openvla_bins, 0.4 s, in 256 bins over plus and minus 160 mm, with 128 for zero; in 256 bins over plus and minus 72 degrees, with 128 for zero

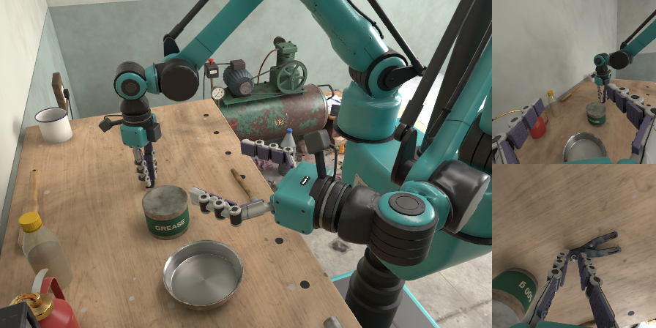R -248 29 953, -1 81 59, 28 -56 78, 19. L -39 7 547, -85 -26 46, 53 -53 66, 116. Camera 619, 1 -81 -59

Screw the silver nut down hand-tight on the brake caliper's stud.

128 128 128 128 128 128 19 128 128 128 128 128 128 255
